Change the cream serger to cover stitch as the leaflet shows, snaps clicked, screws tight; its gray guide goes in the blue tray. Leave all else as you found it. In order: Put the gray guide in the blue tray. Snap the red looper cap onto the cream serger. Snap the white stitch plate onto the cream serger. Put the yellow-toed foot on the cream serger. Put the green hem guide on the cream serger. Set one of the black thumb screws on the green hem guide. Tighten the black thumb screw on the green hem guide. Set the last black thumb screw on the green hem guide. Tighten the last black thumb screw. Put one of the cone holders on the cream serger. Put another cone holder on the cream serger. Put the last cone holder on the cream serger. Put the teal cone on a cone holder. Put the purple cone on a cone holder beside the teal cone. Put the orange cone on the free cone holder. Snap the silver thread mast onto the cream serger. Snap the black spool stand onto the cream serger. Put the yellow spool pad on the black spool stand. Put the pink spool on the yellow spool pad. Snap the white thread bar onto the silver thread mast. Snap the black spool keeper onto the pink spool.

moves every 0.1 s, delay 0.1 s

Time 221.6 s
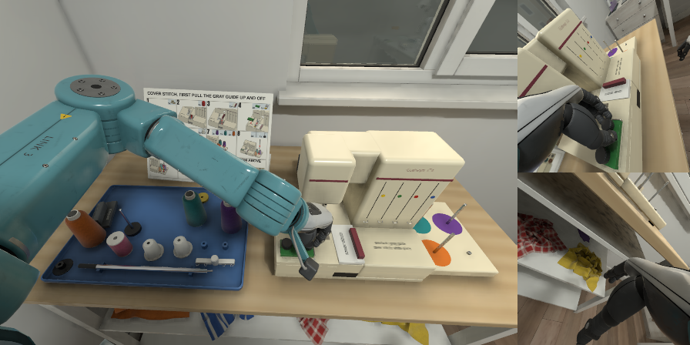C542 R611662257500600500537500593096t515488623i521606624m504606625e592593165 L529603312500600500428500431022t515472625i524436625m506434625e445537328 E522542

L501500500500443500500e556505493
L501500499501443501500e554508489
L500501499501444501500e551497486
L500501499500444501500t500497500i500501500m500502500e549480482
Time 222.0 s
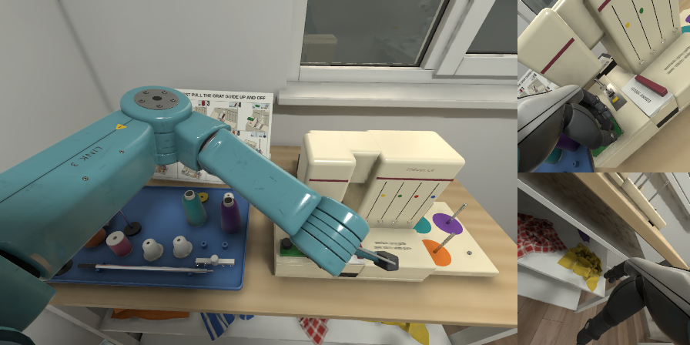C542 R611662257500600500537500593096t515488623i521606624m504606625e592593165 L529603312501600500512500401022t515472625i524435625m506434625e471540324 E522542

L500500500500444501500t500495500i500504500m500505500e544473480
L501499500500446501500
L501499500500464501500t500499500i500499500m501500500e515512493
L500500500500488500500t502490497i499502499m500504498
